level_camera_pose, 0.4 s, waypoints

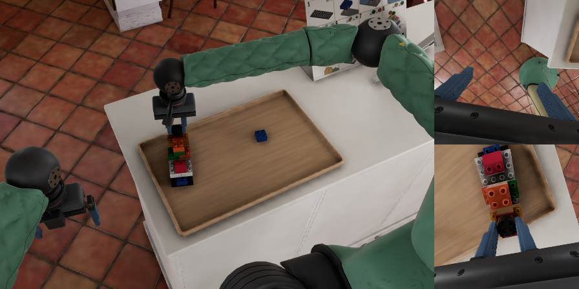R -108 919 747, 0 100 0, -99 0 -14, 30. L -309 803 387, 0 100 0, 97 0 26, 110. Base. Camera 1033, 1 80 60, 100 -1 0
R473730437500600500401500486030 L423701347500600500597500526110 B500500500

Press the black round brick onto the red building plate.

R473730437500600500401500486045
